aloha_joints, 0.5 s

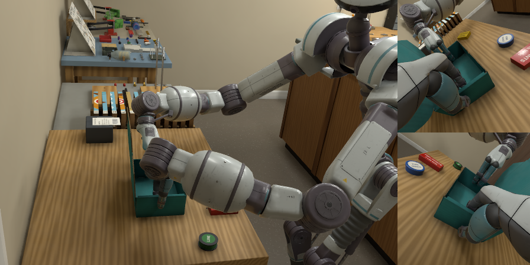R joints 61 29 -37 81 82 -78 -62, 739 -106 829, 0 12 -99, 4 99 12, 7, tips 22 46 152, 30 73 154, 6 74 154. L joints 67 29 -40 79 83 -87 -68, 744 125 862, 1 -3 -100, 15 99 -3, 11, tips 21 -40 152, 29 -72 155, 5 -70 154. Torso joints 491. Base. Camera 949 1169 1610, -25 -87 -43, -97 24 9
[1.172, 0.506, -0.701, 1.375, 1.449, -1.518, -1.187, 0.09, 0.021, -0.040, 0.152, 0.029, -0.072, 0.155, 0.005, -0.070, 0.154, 1.065, 0.501, -0.640, 1.408, 1.432, -1.369, -1.079, 0.06, 0.022, 0.046, 0.152, 0.030, 0.073, 0.154, 0.006, 0.074, 0.154, 0.491, 0.000, 0.000, 0.000]

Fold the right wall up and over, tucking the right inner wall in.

[1.174, 0.507, -0.700, 1.377, 1.451, -1.521, -1.184, 0.22, 0.022, -0.035, 0.154, 0.030, -0.081, 0.155, 0.005, -0.081, 0.154, 1.064, 0.500, -0.640, 1.406, 1.432, -1.369, -1.080, 0.00, 0.023, 0.049, 0.151, 0.030, 0.071, 0.153, 0.006, 0.074, 0.154, 0.491, 0.000, 0.000, 0.000]
